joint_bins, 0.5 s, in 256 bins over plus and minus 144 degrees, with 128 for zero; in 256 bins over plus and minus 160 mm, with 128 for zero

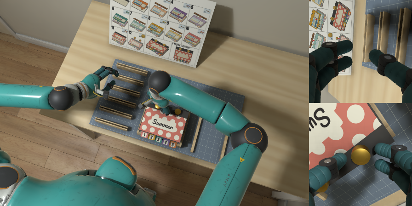R joints 90 39 -78 97 -93 83 -158, 443 -44 903, 0 0 -100, 58 81 0, 35, tips 0 -26 145, 12 26 146, -12 26 146. L joints 56 70 -52 137 36 -63 79, 467 147 976, 69 -33 -64, -69 -2 -73, 20, tips 0 19 146, 12 -18 147, -12 -18 147. Torso joints 478. Base. Camera 165 -121 1839, 29 10 -95, 31 -95 0

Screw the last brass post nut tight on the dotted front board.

128 128 128 128 128 128 121 57 128 131 128 128 125 128 128 125 128 128 128 128 128 128 128 128 41 128 128 128 128 128 128 128 128 128 128 128 128 128
